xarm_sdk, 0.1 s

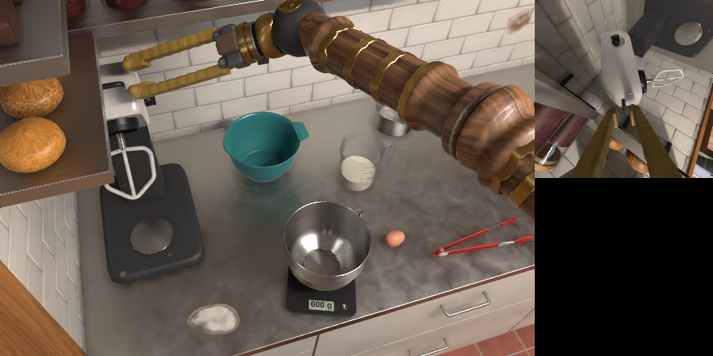R 826 463 520, 32 87 -38, -76 0 -64, 27. Camera 91 438 1098, 59 -18 -79, -29 -96 1
arm.set_servo_cartesian([826.5, 463.4, 519.9, -120.6, 41.5, -41.8])
arm.set_gripper_position(164)

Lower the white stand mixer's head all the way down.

arm.set_servo_cartesian([830.0, 472.9, 515.1, -120.5, 41.5, -41.7])
